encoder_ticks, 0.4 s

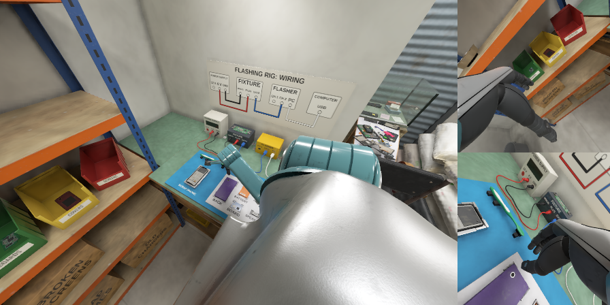R joints -5 13 24 114 -12 -86 47, 336 -492 64, -1 1 -100, 37 -93 -1, 26, tips 15 26 125, 21 67 126, 4 67 125. L joints 61 40 -60 126 37 -98 67, 455 150 250, 0 0 -100, -100 0 0, 96, tips 15 12 123, 21 -106 124, 4 -106 125. Torso joints 383. Base. Head -59 43. Camera 87 -71 644, 37 -62 -69, -86 -52 0
1994,2191,2318,3349,1914,1069,2586,26,15,26,125,21,67,126,4,67,125,2743,2504,1364,3481,2469,936,2816,96,15,12,123,21,-106,124,4,-106,125,383,0,0,2048,1377,2543

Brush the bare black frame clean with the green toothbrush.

2171,2189,2308,3173,1784,1013,2705,26,15,26,125,21,68,126,4,68,125,2743,2505,1364,3482,2469,936,2816,96,15,12,123,21,-106,124,4,-106,125,383,0,0,2048,1378,2543
